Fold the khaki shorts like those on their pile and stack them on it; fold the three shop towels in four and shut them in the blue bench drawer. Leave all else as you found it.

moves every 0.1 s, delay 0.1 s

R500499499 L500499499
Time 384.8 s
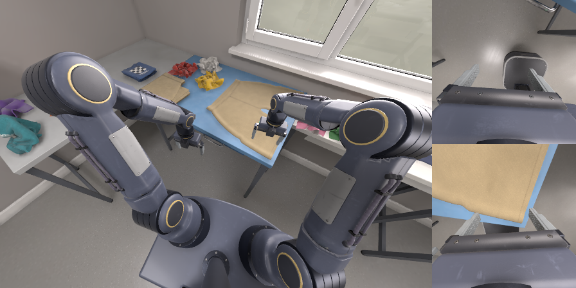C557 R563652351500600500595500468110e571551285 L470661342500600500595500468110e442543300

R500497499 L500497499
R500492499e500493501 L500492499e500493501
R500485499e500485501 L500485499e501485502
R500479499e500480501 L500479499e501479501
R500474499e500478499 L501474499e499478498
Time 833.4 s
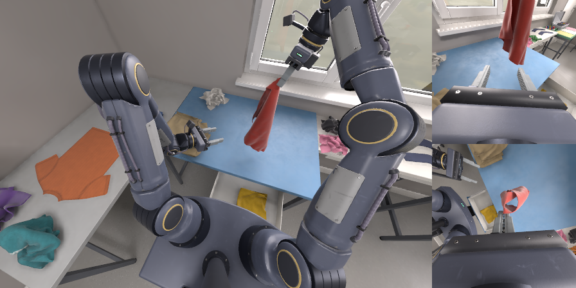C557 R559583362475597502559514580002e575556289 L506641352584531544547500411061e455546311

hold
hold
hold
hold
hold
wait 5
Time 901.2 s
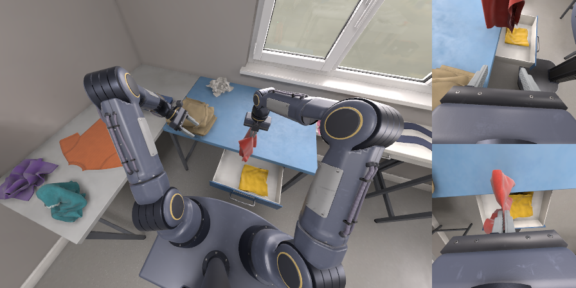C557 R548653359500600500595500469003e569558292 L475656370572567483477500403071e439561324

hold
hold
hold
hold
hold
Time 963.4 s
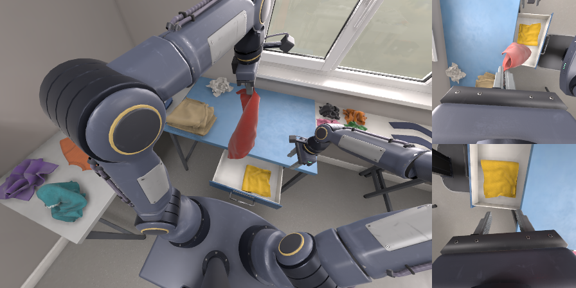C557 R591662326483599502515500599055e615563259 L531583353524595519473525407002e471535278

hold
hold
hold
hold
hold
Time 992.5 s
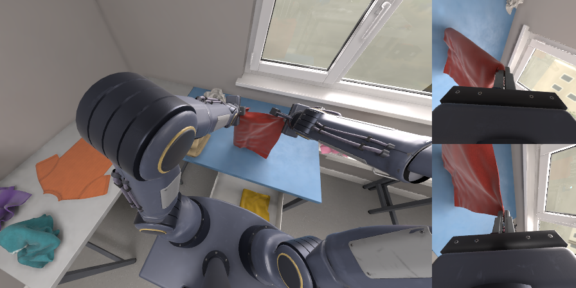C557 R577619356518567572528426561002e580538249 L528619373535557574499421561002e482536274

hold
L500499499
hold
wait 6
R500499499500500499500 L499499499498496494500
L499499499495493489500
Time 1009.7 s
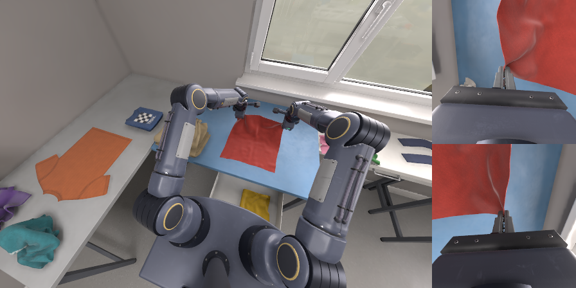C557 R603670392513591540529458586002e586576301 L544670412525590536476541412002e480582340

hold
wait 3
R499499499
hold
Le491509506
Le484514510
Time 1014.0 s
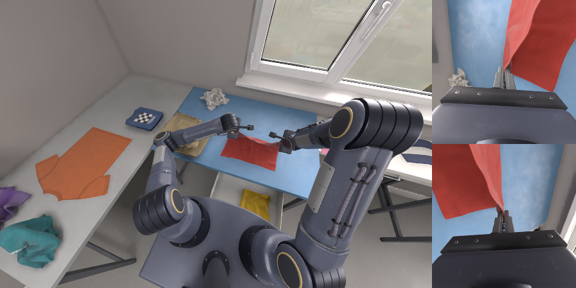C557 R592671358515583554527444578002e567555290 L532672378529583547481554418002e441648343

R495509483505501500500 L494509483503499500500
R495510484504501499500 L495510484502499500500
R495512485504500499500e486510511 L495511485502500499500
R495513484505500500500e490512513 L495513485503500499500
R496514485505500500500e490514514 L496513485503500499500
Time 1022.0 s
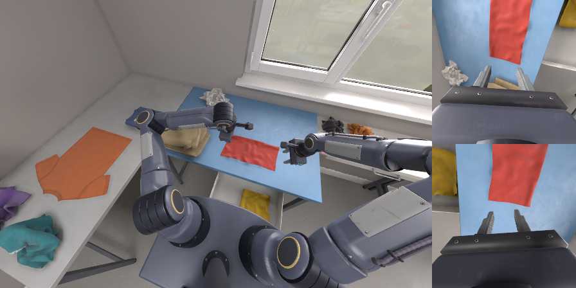C557 R590669336493596526508474596044e602555267 L520646354520592534472538412056e435616347

Re500500501 L513502502506508502500e508490502
L517502503508512503500e511487502
L522502503510516504500e513485503
L524503503512518505500e516482502
L528502504515521506500e518479502
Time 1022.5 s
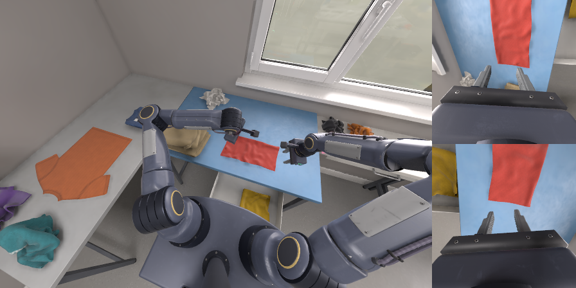C557 R590669336493596526508474596044e602555268 L531648356523587543449549429056e442609348

R500499499 L530502504517524508500e521478501
L534501503519527509500e524472499
L534501502521529510500e524471497
L536499502524533512500e525469495
L536498501525534514500e526467492
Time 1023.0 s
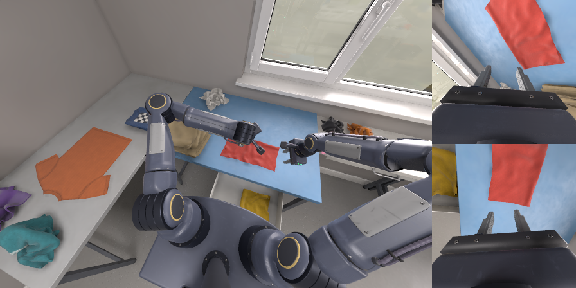C557 R590669336493596526508474596044e602555268 L549650358535573558416552484056e454594347

L535497499526536516500e526466489
L534496498528537517500e525466486
L532496496530540519500e526465482
L529497492530540521500e524466480
L526499489531541523500e525467477
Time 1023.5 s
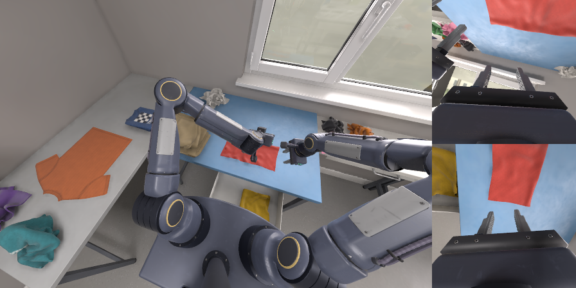C557 R590669336493596526508474596044e602555268 L567648357556557560423509563056e469575339

L521503486530541524500e524469476
L516508483528542526500e523471474
L509513482526540527500e522475474
L502517482524540527500e521478473
L495518482522540528500e521478471
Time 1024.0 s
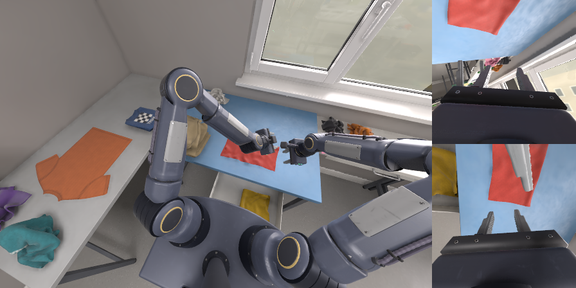C557 R590669336493596526508474596044e602555268 L574654349568561540498446584056e481561325

L486517485520537527500e518481472
L480515489519536527500
L474512493517535528500
L470507496515532526500
L466503499513531525500
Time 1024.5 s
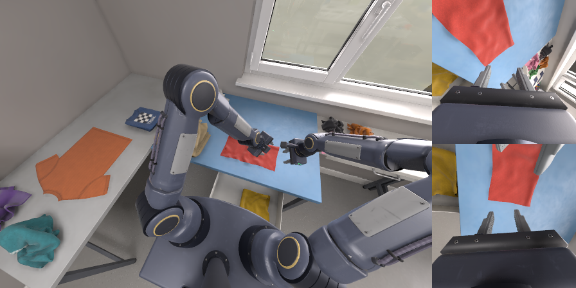C557 R590669336493596526508474596044e602555268 L563662344553582523572442538056e489551310

L464499502511527524500e509488473
L464495504509525523500e510489472
L465491503508522521500e507490474
L467489504506519518500e504492478
L468488504504517517500e504494481
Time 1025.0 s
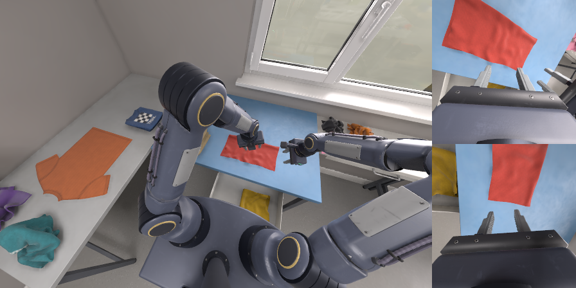C557 R590669336493596526508474596044e602555268 L546659346529594519596471495056e491546299

L471487504503514515500e503495483
L475487502503511513500e502495485
L479489502502509511500e502497488
L483491501501507508500e502498492
L488493501501505506500
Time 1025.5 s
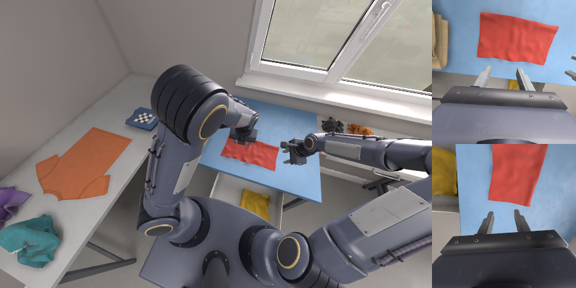C557 R590669336493596526508474596044e602555268 L532653348509598519596497471056e492543289

L492496500501503504500
hold
hold
R497499513497493500503 L502502498
R496499527494486500500 L506506498501500499500
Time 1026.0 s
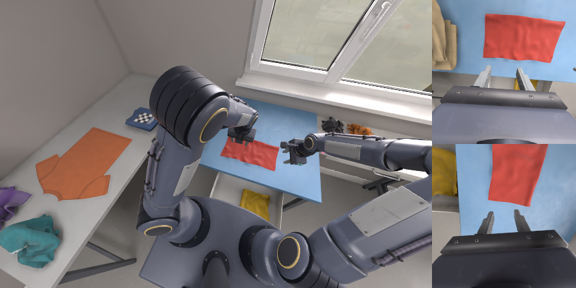C557 R590669338492597525505476597044e603557270 L531652348506598520595500468056e493543289

R495500534492483500500 L508509498
R494500532493483499505 L507509498501501500500
R493499530494484499500 L506509497
R493498528494484498500 L506510497501501499500
R492499527494484498500 L507510498
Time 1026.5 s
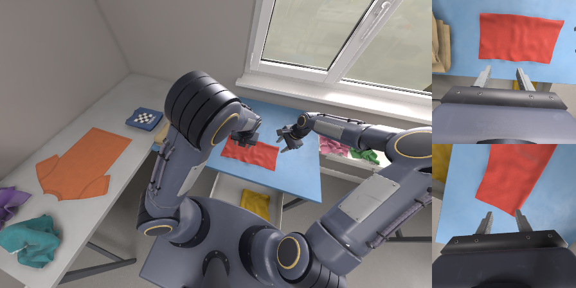C557 R587669355489599508474489596049e604570284 L535657347507597521594500467056e497545289

R491499526495484498503 L507511499501501499500
R491500523496485498500 L507512499502501500500
R490499520497485498500 L506512499
R489499518497486498500 L507512499501500499500
R488499515498486498503 L507513499
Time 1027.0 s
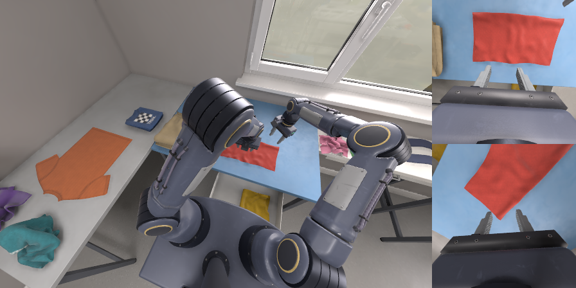C557 R583669368491600497448498585052e598580298 L539664347508597524594500466056e503549290

R487500512499486498500 L506513499501501500500
R486500509500486499500 L506514499501501500500
R484503507500486500500 L507515500
R482506506500485500500 L508516501
R481512505500484499500 L508518501501501499500
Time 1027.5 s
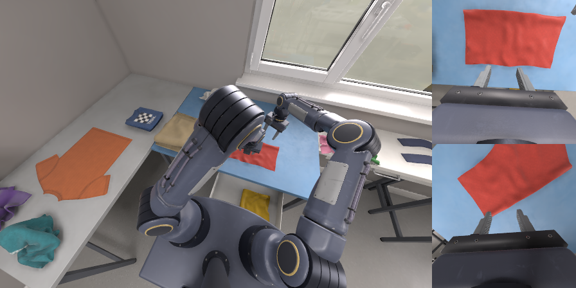C557 R575671373494600494427500568055e592586304 L543672347509597524594500465056e509554293

R479518505500484500500 L509519501
R479522506500484500500 L509520502
R481524506500485500500 L508521502501501500500
R482524505501487500500 L507520501
R484524504501489500500 L506519501
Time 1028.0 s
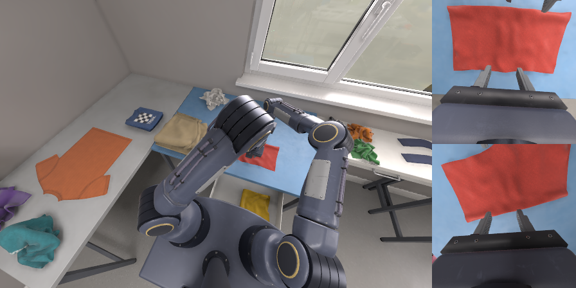C557 R565683376496600492411500545055e585595310 L548684348509596526593500464056e517562296

R488521503501491500500 L505517501
R492518501500494500500 L503514501
R496514500 L501512500
R498511500 L500511500
R500509499 L499510499
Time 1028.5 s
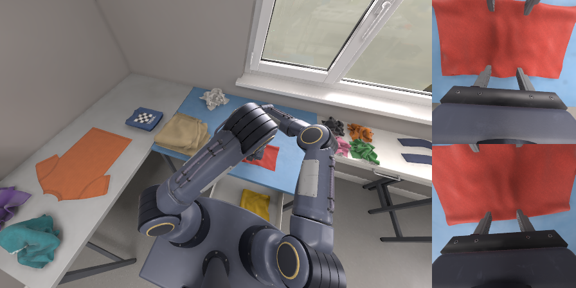C557 R561692377497600492407500536055e582601313 L550691349509596526593500464056e520568299

R500509499 L499509499
R500509499 L499508499
R499508499 L500508500
R500506499 L499506500
R499505499 L499506499
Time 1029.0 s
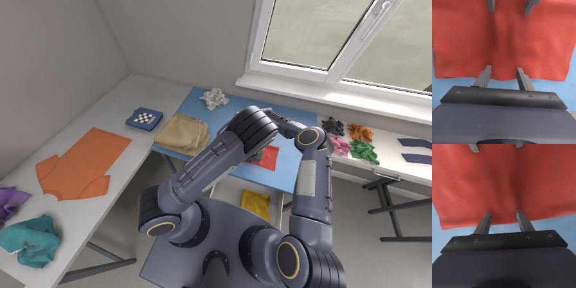C557 R561696377497600492407500536055e582604314 L550696349510596526593500464056e522571300

R499504499 L499505499
R499503499 L499503499
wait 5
R499500499
hold
hold
R499500499500500500495 L500500500500500500494
hold
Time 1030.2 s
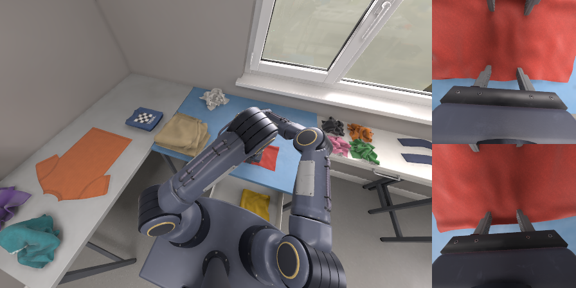C557 R561698377497600492407500536055e582606314 L550698349510596526593500464056e523573301

L499500499
hold
hold
hold
hold
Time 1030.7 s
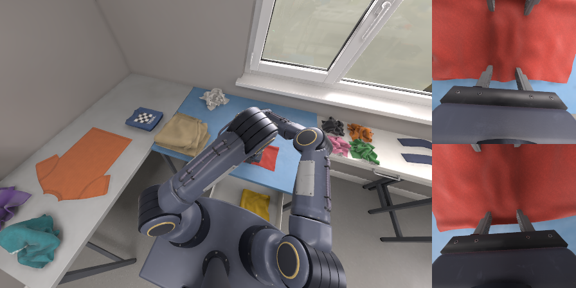C557 R561698377497600492407500536055e582606314 L550698349510596526593500464050e523573301

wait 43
R499500499500500500494 L500500500500500500495
hold
hold
hold
hold
hold
